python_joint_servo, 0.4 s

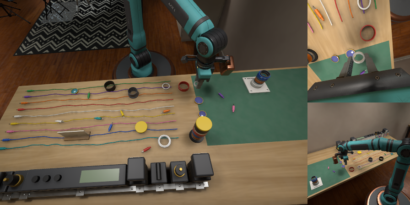R joints -38 -2 112 0 70 -51, 502 342 860, 0 -1 -100, -100 1 0, 35. Base. Camera 961 160 1432, -52 -5 -85, -2 100 -5
arm.servo_j([-0.662, -0.031, 1.960, -0.007, 1.214, -0.894])
arm.gripper.move(0.035)
base.move(0.000, 0.000, 0.000)

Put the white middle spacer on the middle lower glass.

arm.servo_j([-0.839, 0.080, 1.809, 0.004, 1.256, -0.805])
arm.gripper.move(0.030)
